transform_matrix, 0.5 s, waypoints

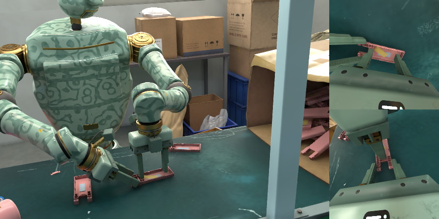R 642 77 18, -7 77 -64, 100 9 0, 43. L 636 141 23, 0 0 -100, -10 100 0, 60. Camera 1409 -29 481, -91 25 -33, 28 96 -5
right matrix: -0.057 0.996 -0.068 0.642 0.637 0.089 0.766 0.077 0.769 0.001 -0.639 0.018; gripper: 0.043
left matrix: -0.995 -0.098 0.002 0.636 -0.098 0.995 0.003 0.141 -0.002 0.003 -1.000 0.023; gripper: 0.060

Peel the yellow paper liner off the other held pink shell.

right matrix: -0.056 0.996 -0.068 0.642 0.639 0.088 0.764 0.077 0.767 -0.001 -0.641 0.018; gripper: 0.033
left matrix: -0.995 -0.099 0.002 0.635 -0.099 0.995 0.003 0.142 -0.002 0.003 -1.000 0.015
